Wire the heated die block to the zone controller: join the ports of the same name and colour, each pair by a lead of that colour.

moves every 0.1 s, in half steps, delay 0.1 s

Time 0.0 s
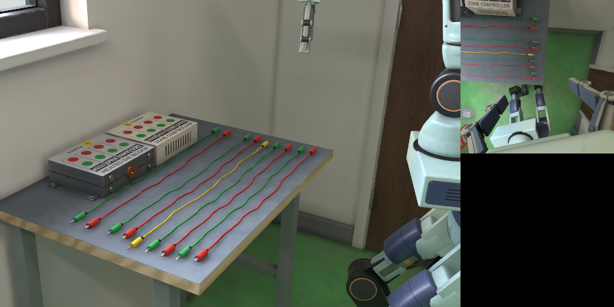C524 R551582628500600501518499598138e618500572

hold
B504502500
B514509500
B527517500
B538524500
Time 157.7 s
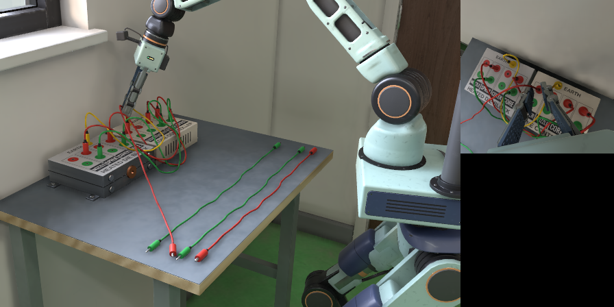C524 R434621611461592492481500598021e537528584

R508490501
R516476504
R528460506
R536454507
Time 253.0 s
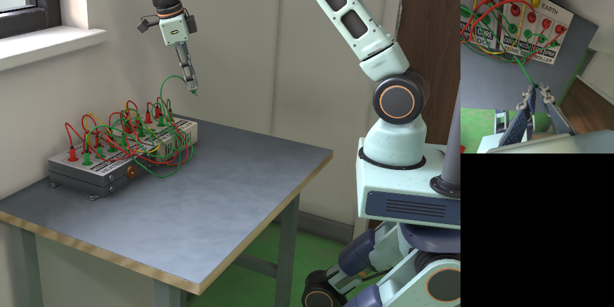C524 R474602611524596512495489599010e539521575

R426502497495508535500
R430510499497508535500
R436522499497510535500
R447540499496510537500
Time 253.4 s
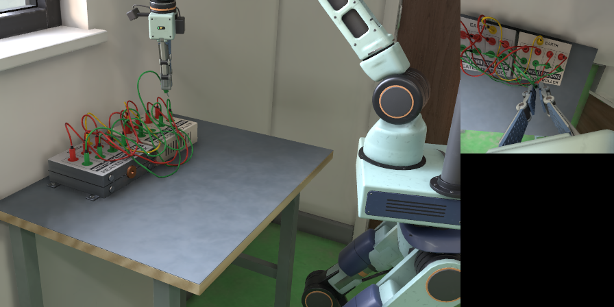C524 R458603611499600509505491600010e540521576

R463558501497510535500
R483570504496510533500
R497576507497508529500
R508566512499504519500
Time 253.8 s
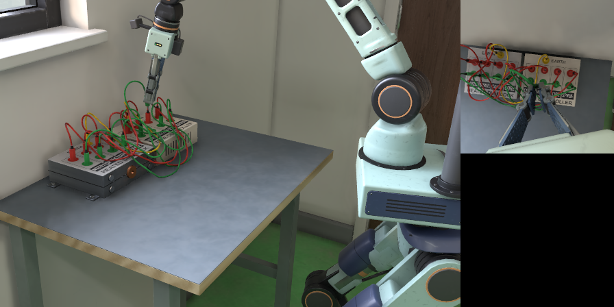C524 R449616611471596507515497599010e546518579

R514550514498502510500
R511530515
R509516514
R506508507
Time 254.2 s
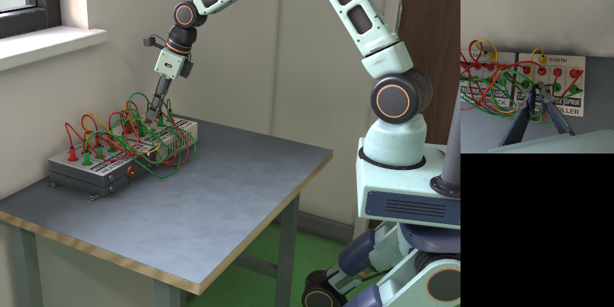C524 R451625614464593506516499599010e547518581

R505504504
R503502503
R501502503
R500504500
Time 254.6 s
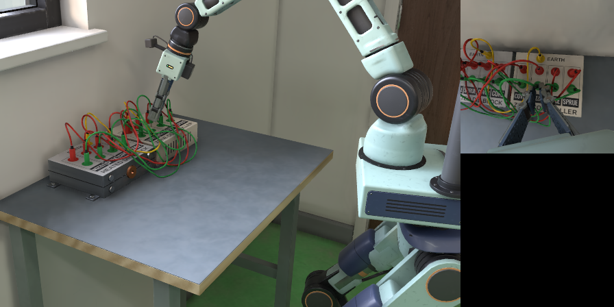C524 R451626615465593506516499599010e547519582

hold
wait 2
R500500500
R500502500501500503500
R500504500
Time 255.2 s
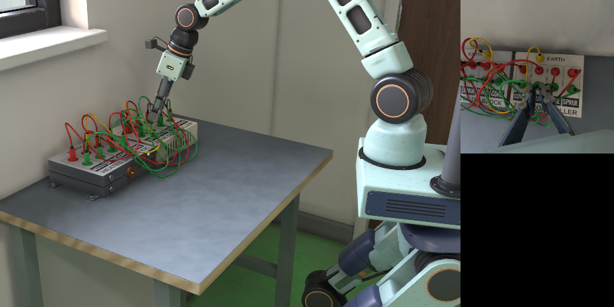C524 R451627615465593506516499599010e547519582

R500508500501502503500
R500512500
R500514500502500501500
R500518500
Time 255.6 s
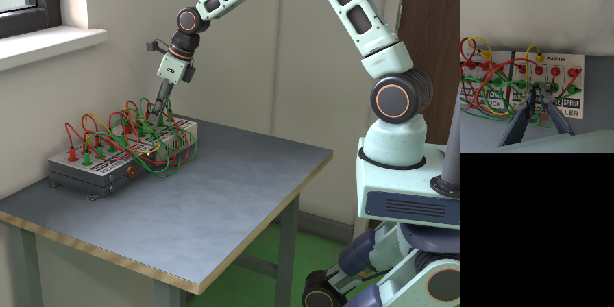C524 R451629615463593507517499599010e547519582

R500522500
R500524500
R502526501
R502532501
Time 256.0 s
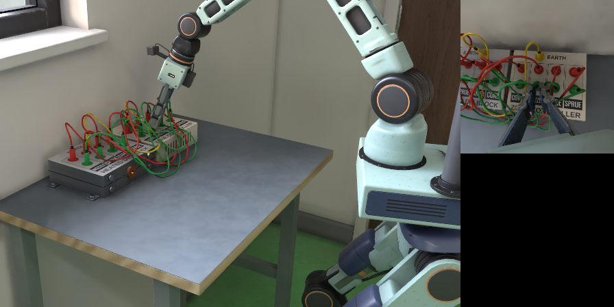C524 R452631615462592508516498599010e546520583

R504530500
hold
R503522499
R500508500
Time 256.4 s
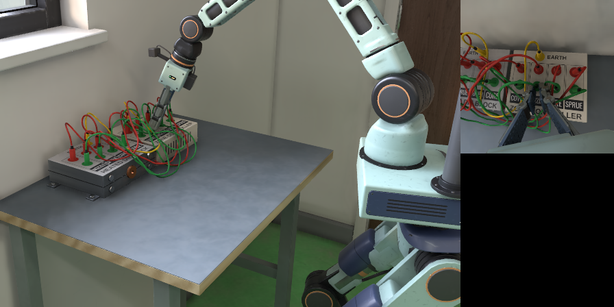C524 R451632615461592508516498599010e546520583

R500500500e500504506
Re500502506
R500500500
hold
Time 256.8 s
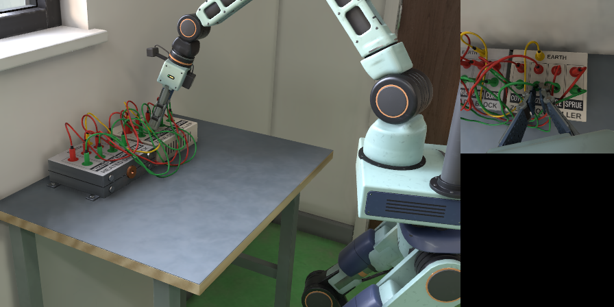C524 R451632615463593508516498599010e546520584

hold
R500500500500500500510
R500500500500500500508
hold
hold
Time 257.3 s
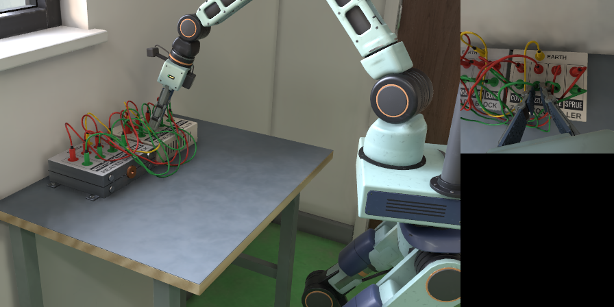C524 R451632615463593508516498599018e546520584

R502492501
R504482500
R511462498
R519440496
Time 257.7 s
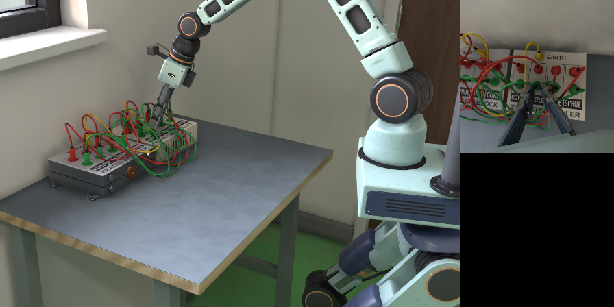C524 R452630615463593508516498599018e547519583

R524428494
R524426494
R519438496
R511456498
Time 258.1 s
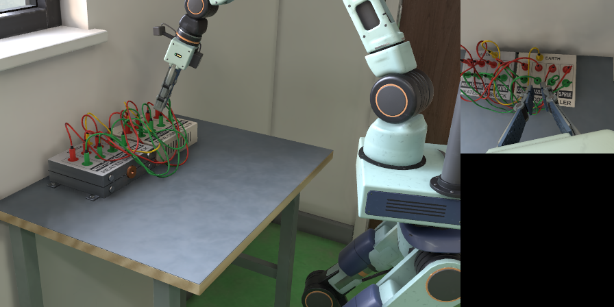C524 R457616614463592508517498599018e555513579

R507476498
hold
hold
hold
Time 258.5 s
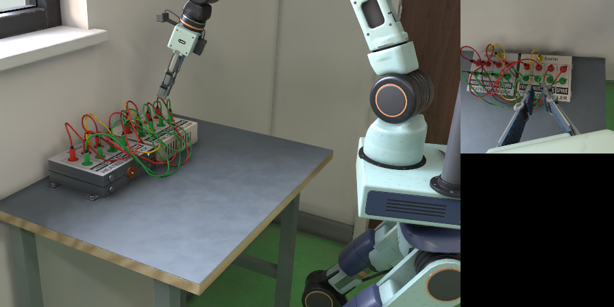C524 R458609614463593508517498599019e559510577

R500500500
hold
Re489498483
Re482498469
Re483500468
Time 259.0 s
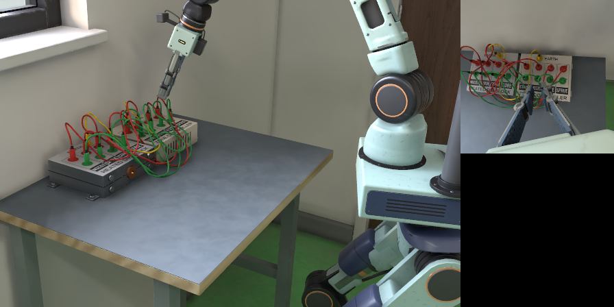C524 R459609614463593508517498599018e558510575

Re484500470
Re482500469
Re482502469
Re482504469
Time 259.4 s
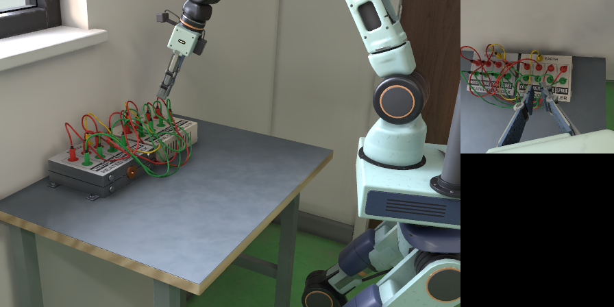C524 R458609614463593508517498599018e553510567

Re480504469
Re480504469
Re480506469
R499500502e478508468
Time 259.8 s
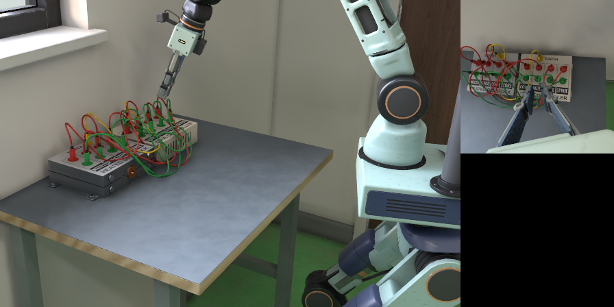C524 R458609613463593508517499599018e550511561

Re477510465
R508498501500500500526e487506472
R523498500
R547496505
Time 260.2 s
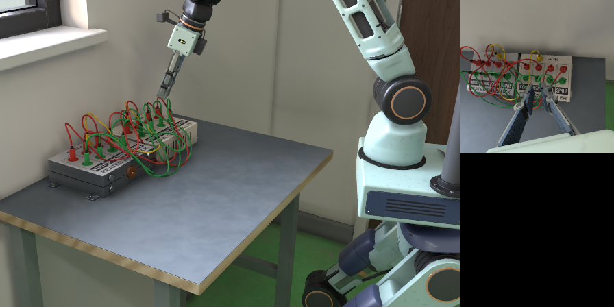C524 R460609614463593507516499599022e547512554

R572492509
R591490508
R600488509
R603490510501500498500
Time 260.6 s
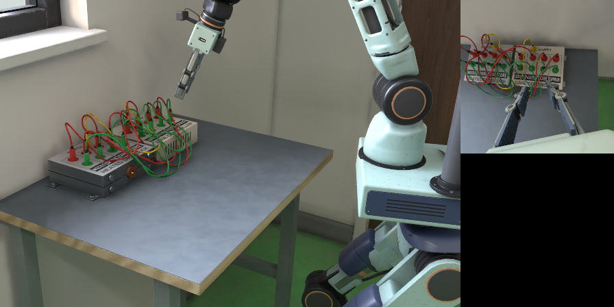C524 R476607615463592507516499599044e562505555

R601490509
R600490507
R604490508
R601490509
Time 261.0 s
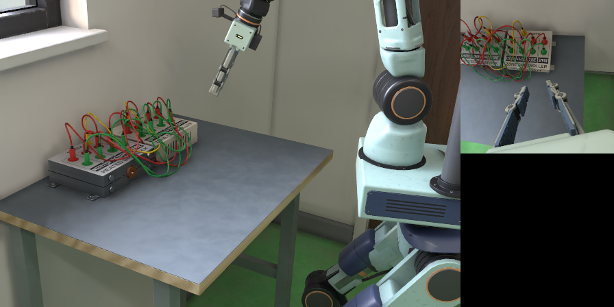C524 R496606617462592508517498599044e577501555

R601490509
R600490509
R595490509
R581492508
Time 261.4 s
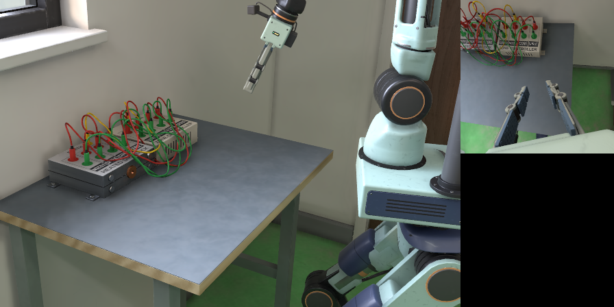C524 R518603619462592508516498599044e597499555

R558494505
R530496505
R512500502
hold
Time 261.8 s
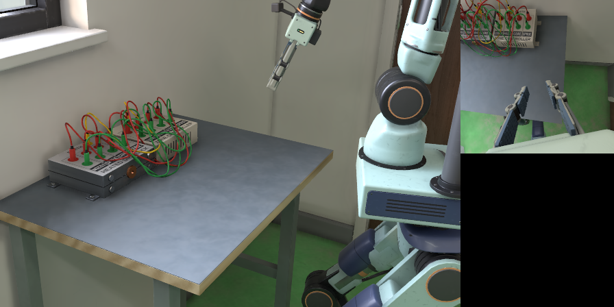C524 R531602620463592508516498599044e609500554

R500500500
hold
hold
hold
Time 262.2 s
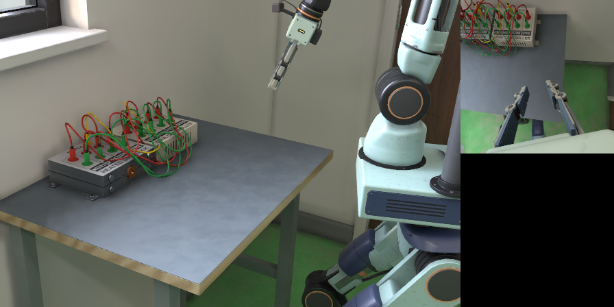C524 R532602620463593508517498599044e609500554

hold
hold
hold
hold
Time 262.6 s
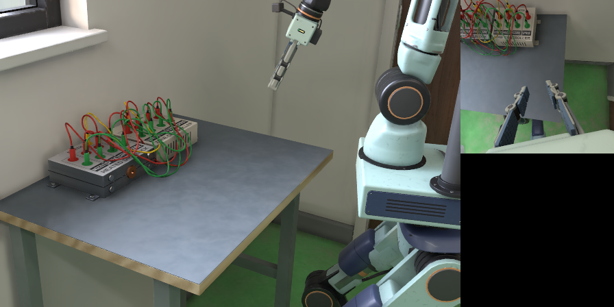C524 R532602620463593508517498599044e609500554

done
